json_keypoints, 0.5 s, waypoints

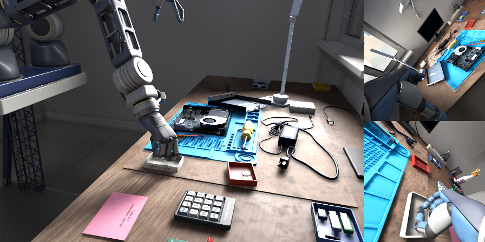R 810 -258 18, -2 0 -100, 86 -50 -2, 7, tips 14 25 90, 15 52 91, 6 36 58, -8 34 52. L 642 261 327, 0 0 -100, -100 0 0, 81, tips 13 10 103, 18 -89 104, 3 -89 105, -11 -90 102. Camera 1026 -882 362, -25 90 -35, 96 28 2
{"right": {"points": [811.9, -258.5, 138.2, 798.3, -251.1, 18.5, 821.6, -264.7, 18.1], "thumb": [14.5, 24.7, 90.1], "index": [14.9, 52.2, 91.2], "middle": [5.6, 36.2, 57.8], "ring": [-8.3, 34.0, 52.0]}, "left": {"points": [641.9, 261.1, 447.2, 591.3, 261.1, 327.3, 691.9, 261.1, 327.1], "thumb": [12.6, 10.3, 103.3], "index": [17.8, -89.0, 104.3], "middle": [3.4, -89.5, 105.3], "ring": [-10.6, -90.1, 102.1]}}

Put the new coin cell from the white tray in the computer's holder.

{"right": {"points": [811.5, -258.5, 143.0, 800.9, -252.8, 23.2, 818.2, -262.9, 22.8], "thumb": [14.8, 31.6, 88.2], "index": [16.0, 45.0, 88.5], "middle": [5.6, 36.2, 54.2], "ring": [-8.3, 34.0, 49.4]}, "left": {"points": [641.9, 260.9, 447.1, 591.5, 260.9, 327.2, 692.1, 260.9, 327.1]}}
